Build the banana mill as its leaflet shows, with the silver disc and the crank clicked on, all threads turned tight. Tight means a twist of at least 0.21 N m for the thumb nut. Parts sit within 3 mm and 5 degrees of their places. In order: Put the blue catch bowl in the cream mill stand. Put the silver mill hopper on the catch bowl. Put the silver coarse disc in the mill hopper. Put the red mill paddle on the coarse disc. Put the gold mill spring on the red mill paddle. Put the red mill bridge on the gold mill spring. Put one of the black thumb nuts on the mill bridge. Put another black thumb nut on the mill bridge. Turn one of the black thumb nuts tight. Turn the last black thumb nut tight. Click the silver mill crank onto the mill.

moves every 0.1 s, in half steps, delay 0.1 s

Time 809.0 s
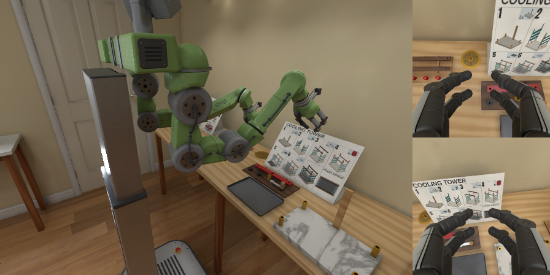C524 R614571446560574530545500411025t519479646i518520646m482520647r482480647e523577408 L575603516546583531554501416032t518524647i518476646m482477646r482524647e473574485

L503512485500498500500
L511528467500496500500
L518542451500494500500
L524554440500492498500
L526560431500490498500
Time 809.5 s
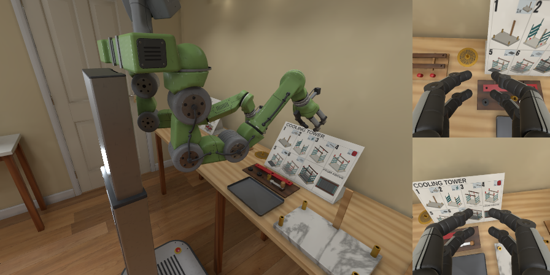C524 R614570446561574530545500411025t519479646i518520646m482520647r482480647e523577408 L577608510545583532556501417032t518524647i518476646m482477646r482524647e474576482

L526562429500490498500
L526562431500492498500
L526560431500492498500
L526560429500490498500
L525562433500492498500
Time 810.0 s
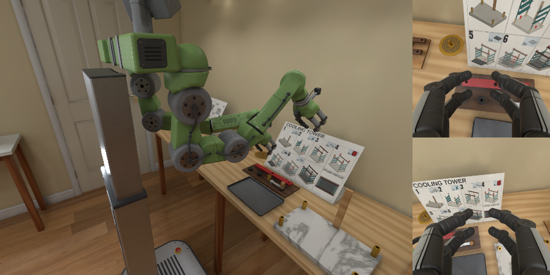C524 R614571446561574530545500411025t519479646i518520646m482520647r482480647e523577408 L585626491543583536564501423032t518524647i518476646m482477646r482524647e481580474

L521566444498494498500
L514566460498496498500
L504556481
L499540496
L497522503500500500500
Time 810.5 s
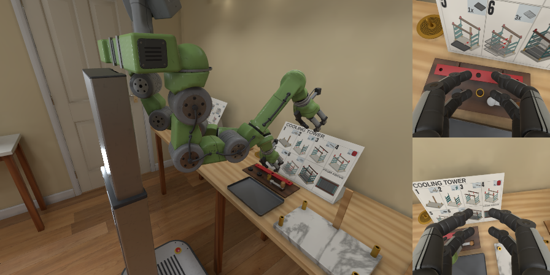C524 R614571446561574530545500411025t519479646i518520646m482520647r482480647e523577408 L591643478541583538568500427032t518524647i518476646m482477646r482524647e489582468

hold
hold
hold
L496512501
L497528503
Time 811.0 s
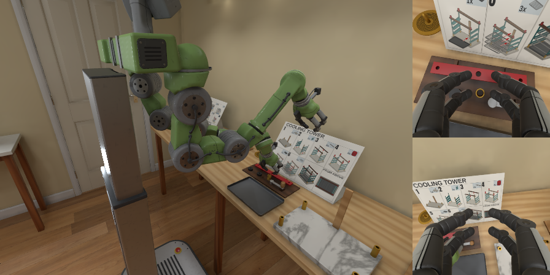C524 R614571446561574530545500411025t519479646i518520646m482520647r482480647e523577408 L591646478541583538568500427032t518524647i518476646m482477646r482524647e490582468

L497532503
L497528503498500498500
L496522501
L496516501
L498506498
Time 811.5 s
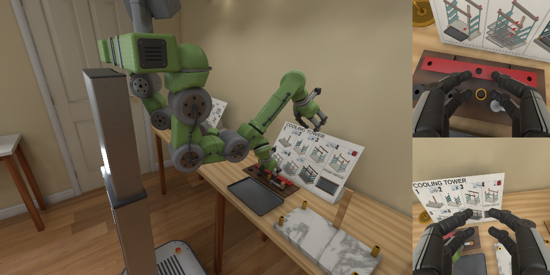C524 R614571446561574530545500411025t519479646i518520646m482520647r482480647e523577408 L591654479541583538568499427032t518524647i518476646m482477646r482524647e490584468

hold
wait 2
Lm500508501r500491500
Lm500514495r500486495
Lm500514495r500486495
Lm500514494r500486494
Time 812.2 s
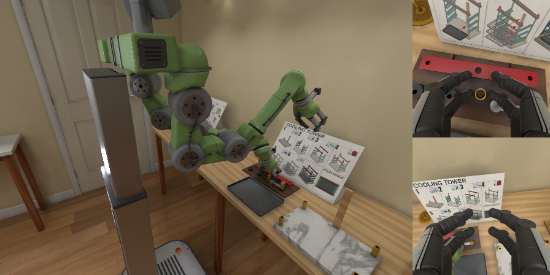C524 R614571446561574530545500411025t519479646i518520646m482520647r482480647e523577408 L591655478541583537568499427032t518524647i518476646m482482646r482518646e490585468

Lm500514494r500486494
hold
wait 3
L497474503
L493448508
L481436525500496500500
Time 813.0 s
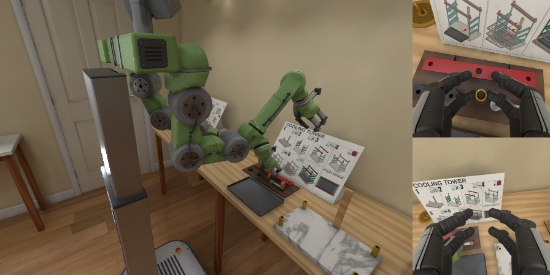C524 R614571446561574530545500411025t519479646i518520646m482520647r482480647e523577408 L591651479541583537568499427032t518524647i518476646m482485644r482515644e490584468

L462440545500490500500
L447450567502486500500
L435464581502484500500
L433470588500482500500
Re502502502 L433472588500482502500e455500528
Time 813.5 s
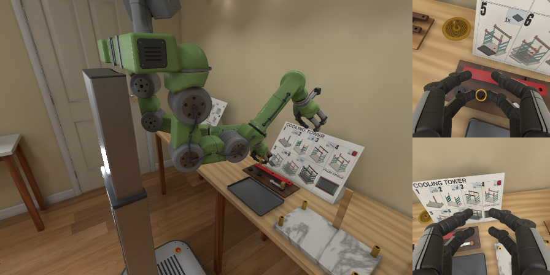C524 R614571446560574531545500411025t519479646i518520646m482520647r482480647e523577408 L578638494538583542575499434032t518524647i518476646m482485644r482515644e479586474

L433472588500482502500
L433472588502482500500
L432472586502482500500
L433470588500482502500
L433472588500482502500
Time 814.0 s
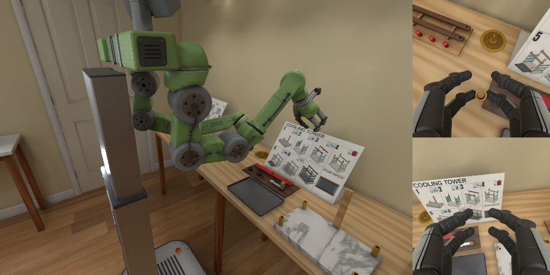C524 R614571446561574531545500411025t519479646i518520646m482520647r482480647e523577408 L561631518531583547584498446032t518524647i518476646m482485644r482515644e465587481

L433472588500482502500
L432472586502482502500
L433472588502482500500
L433472588500482500500
L432470586500482500500
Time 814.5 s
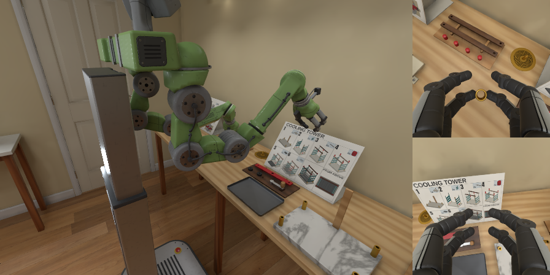C524 R614571446561574530545500411025t519479646i518520646m482520647r482480647e523577408 L543623541523583551592498461032t518524647i518476646m482485644r482515644e457586485

L432472586502482502500
L432474586500482502500
L432470584500482500500e494500522
L432470582502484500500e497506523
Re498496500 L427472579502484502500e497504525
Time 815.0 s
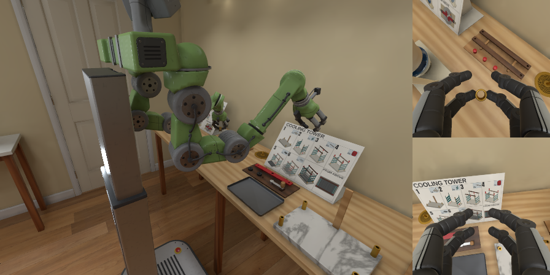C524 R614571446561574530545500411025t519479646i518520646m482520647r482480647e523577409 L524616564515583553597498476032t518524647i518476646m482485644r482515644e453585490

L424470575500482502500
L419472570500482500500
L414472567500484500500e490498521
L411472562502484502500
L410472556502484502500
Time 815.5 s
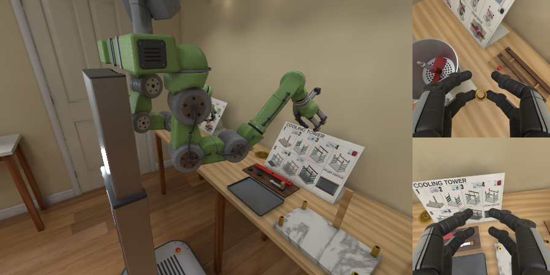C524 R614571446561574530545500411025t519479646i518520646m482520647r482480647e523577408 L503608584507583555600498490032t518524647i518476646m482485644r482515644e450585497

L407472554500484500500
L404474551500484500500
L406474549500486502500
L411480545500486502500
L437502532500490502500
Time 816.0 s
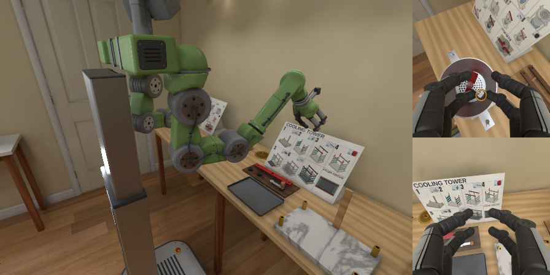C524 R614570447561574530545500411025t519479646i518520646m482520647r482480647e523577408 L477602599499583556600499504032t518524647i518476646m482485644r482515644e445583502

L465524518502494500500
L485526505
L496516499
L501508496500500502500
hold
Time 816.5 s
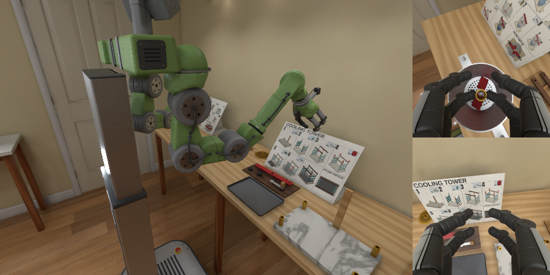C524 R614570447561574530545499411025t519479646i518520646m482520647r482480647e523577409 L470606603497583556600499508032t518524647i518476646m482485644r482515644e443584503

L500498498
hold
hold
L498498498
hold
L499498496
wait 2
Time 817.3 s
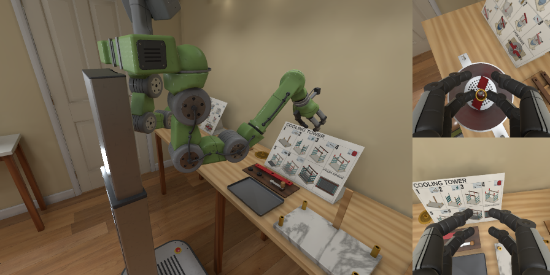C524 R614570447561574530545499411025t519479646i518520646m482520647r482480647e523577409 L471606602496583556600499508032t518524647i518476646m482485644r482515644e443585503

hold
L498504500500500498500
L498508500
L498510500
L500512500
L500514498
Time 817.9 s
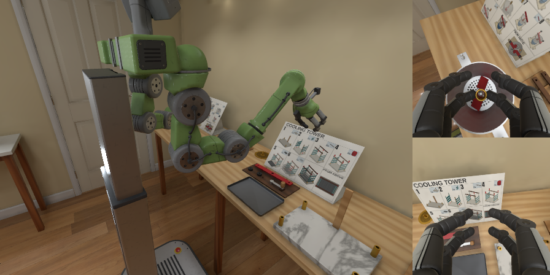C524 R614570447561574530545499411025t519479646i518520646m482520647r482480647e523577409 L471608603497583556600498508032t518524647i518476646m482485644r482515644e443585503

L498512498
L498512498
L500514498
L500520498
L498522498
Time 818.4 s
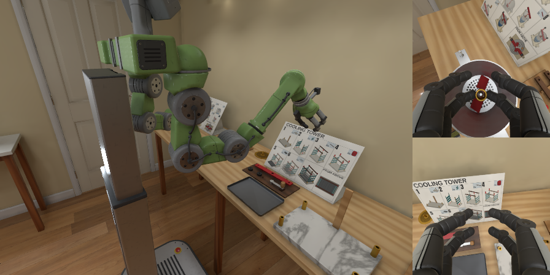C524 R614570447561574530545499411025t519479646i518520646m482520647r482480647e523577409 L471613603497583556600499508032t518524647i518476646m482485644r482515644e443587502

L498526498
L498530498
L499530496
L499528496
L500520498
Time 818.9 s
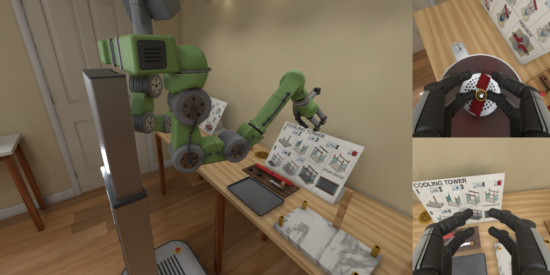C524 R614570447561574530545499411025t519479646i518520646m482520647r482480647e523577409 L471621603497583555600499508032t518524647i518476646m482485644r482515644e442590501

L498512498
L498504498
hold
Le504516509
Le504516509
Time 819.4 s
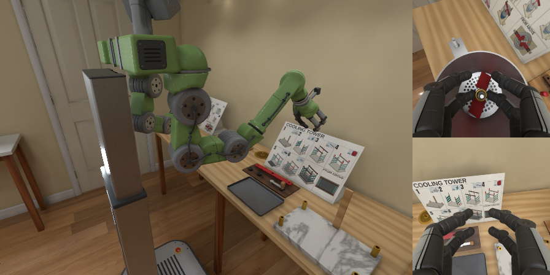C524 R614570447561574530545499411025t519479646i518520646m482520647r482480647e523577409 L471623603497583556600499508032t518524647i518476646m482485644r482515644e442591500

hold
hold
R492514510501510506500t500497500i500504500m500503500r500497500 Lm500510496r500490496
R487530523502520512500t500492500i500509500m500509500r500491500 L500496498m500504499r500496499
R479546537506530517500 Lt500501500i500499500m500499500r500501500
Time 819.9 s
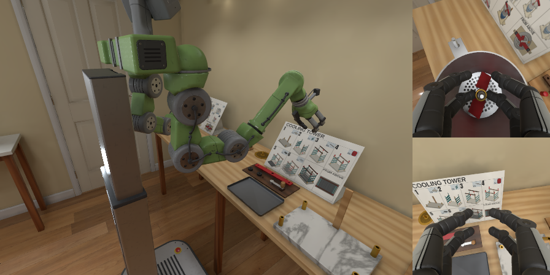C524 R613573448560575528541501409028t519478646i518522646m482521647r482478647e523577409 L471623603497583556600499508032t518524647i518476646m482485644r482516644e442593500

R475556546507538521500 L498496500t500502500i500498500m500499500r500501500
R474562552505542525500 L498496498t500503500i500497500m500498500r500502500
R474564552505544525500 L498492498t500503500i500497500m500498500r500502500
R474564551507544525500 L500476498t500503500i500497500m500497500r500503500
R474564551507544525500 L500456498i500499500m500494501r500506501
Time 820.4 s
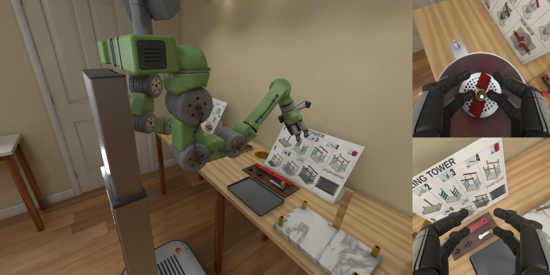C524 R606589461550586511503511401041t519471646i518529646m482529647r482471647e522578418 L471621603497583556600499508038t518527647i518473647m482482645r482518645e442593501

R475564548507542525500 L502436500500504500500t500500499m500493501r500507501
R473564549507542525500 L502426502502508500500m500494501r500506501
R474564551507542523500 L508436507508518500500t500499500m500496501r500504501
R476566550507542523500 L512454510512528499500m500497501r500503501
R475574548507544525500 L515466511512530499500
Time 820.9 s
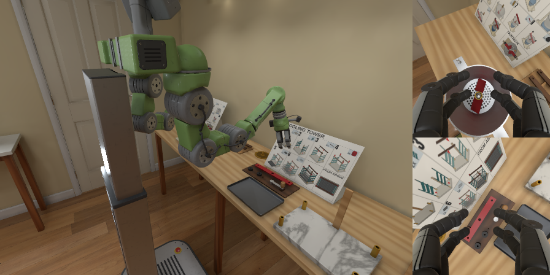C524 R599608475531595500461513409041t519471646i518529646m482529647r482471647e525578428 L472606604502581559600498498039t518528647i518473647m482474646r482526646e443588503

R475580548507544525500 L513470512510528500500
R477586546507542525500 L510476508508522500500
R477592546509540523500 L507482505508514500500
R478596541508536521500
R481592535508532517500 L500496498502502500500
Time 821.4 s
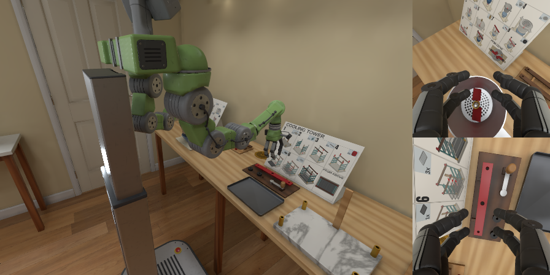C524 R592632488507600497427503432041t519471646i518529646m482529647r482471647e531580437 L476599607514576564598500478039t518527647i518473647m482473646r482527647e442587503

R488578521506520511500
R495562507505508503500
R500540498
R499520496502500500500
hold
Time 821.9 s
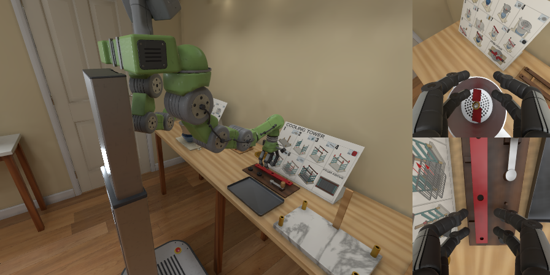C524 R590649493500600499418500442041t519471646i518529646m482529647r482471647e534584440 L476599607515576564597500478039t518527647i518473647m482473646r482527647e442588503

hold
hold
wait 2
R501500494 L499498496
L501498496
R501498496
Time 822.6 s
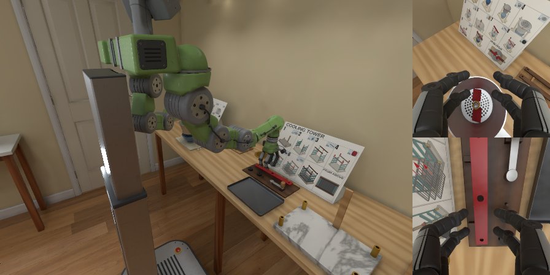C524 R590649492500600500418500442041t519471646i518529646m482529647r482471647e534584440 L476599607515576564597500478039t518527647i518473647m482473646r482527647e442588503

L499498496
hold
R499500496e502486502 Le500488498
R499514496
R499530496
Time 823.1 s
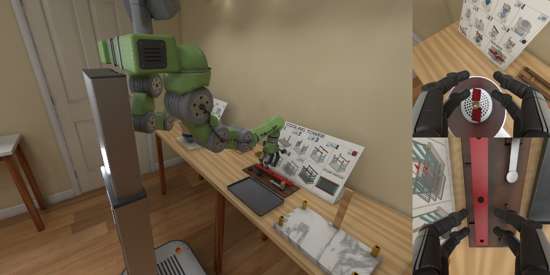C524 R591650492500600500419499442041t519471646i518529646m482529647r482471647e534583440 L476599607515576564597500478039t518527647i518473647m482473646r482527647e442587503

R499538496
R502528498502500498500
R499520496
R499514496
R500508498
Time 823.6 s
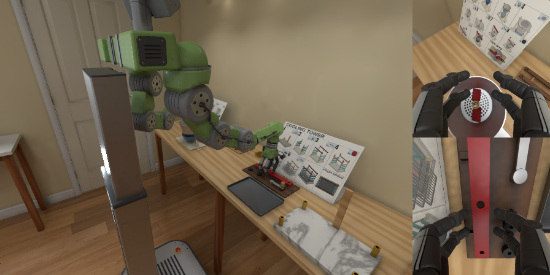C524 R591658492500600500419500442041t519471646i518529646m482529647r482471647e534584440 L476600607515576564597500478039t518527647i518473647m482473646r482527647e441586502

hold
hold
Rt500502500i500498500m500498500r500503500
Rt500505500i500495500m500495500r500506500
Rm500495500
Rt500504500i500496500m500495500r500506500
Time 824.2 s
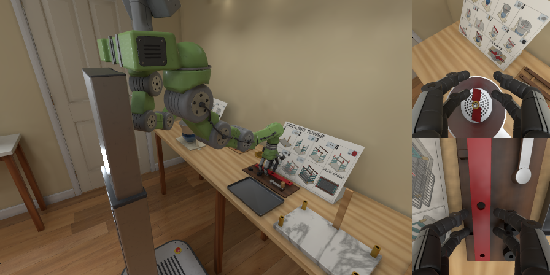C524 R591659492501600500419500442038t519473646i518527646m482527647r482473647e534584440 L476599607515576564597500478039t518527647i518473647m482473646r482527647e441586502

Rt500504500i500496500m500495500r500506500
Rt500504500i500496500m500495500r500506500
Rt500504500i500496500m500495500r500506500
Rt500501500i500498500m500497499r500504499
Rt500506498i500490497m500489496r500511496
Rt500511496i500483494m500481493r500518493
Rt500513495i500480492m500478492r500521491
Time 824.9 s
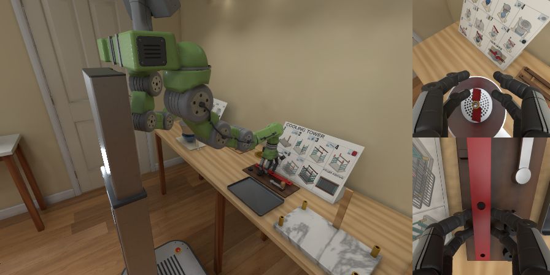C524 R591659492500600500419500442026t519479646i518522646m482522647r482480647e534584440 L476599607515576564597500478039t518527647i518473647m482473646r482527647e441586502

Ri500481493m500479492
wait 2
R497472497 Lt500494500i500505500m500505500r500495500
R494446499
R475432509 Lt500494500i500505500r500495500
R454428522 Lt500497499i500503499m500503499r500497499
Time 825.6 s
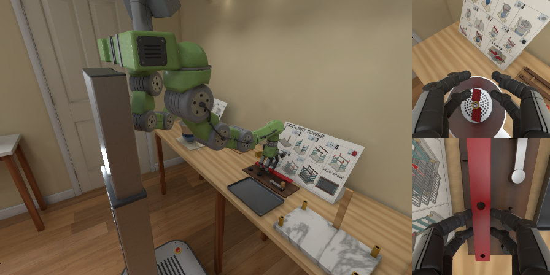C524 R591653492501600500418501442024t519480646i518521646m482521646r482481647e533584439 L476599607515576564597500478031t518523647i518476647m482476646r482524647e441586502

R431434533 Lt500491497i500512496m500512496r500488496
R417442542498502500500 Lt500498500i500502500m500502500r500498500
R410450546 Lt500494498i500508498m500507498r500492498
R410450546 Lt500504501i500496502m500496502r500504502
R410450546498502500500 Lt500504501
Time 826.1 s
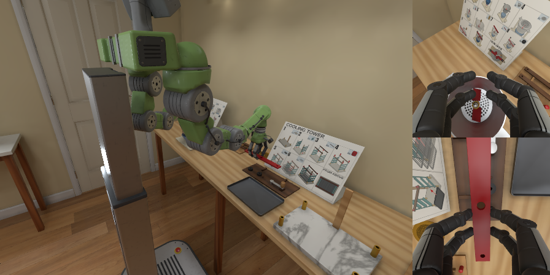C524 R572637502501600500418501443024t519480646i518521646m482521646r482481647e523584442 L476599607515576564598500478018t518517646i518483645m482483645r482517645e441586502

R410448546 Lr500505502
R410448546
R409450544500502502500
R411450543
R411448543
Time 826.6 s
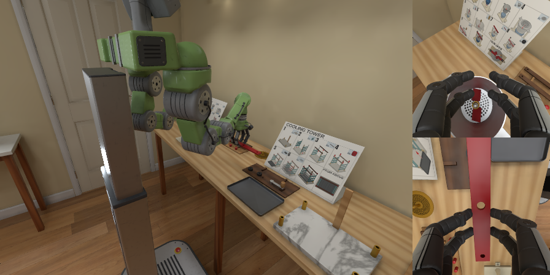C524 R548623514501600499417501444024t519480646i518521646m482521646r482481647e513580448 L476599607515576564597500478024t518520647i518480646m482480646r482520647e442586502

R411448545498502500500
R411448545
R413450543
R420454539
R437462530
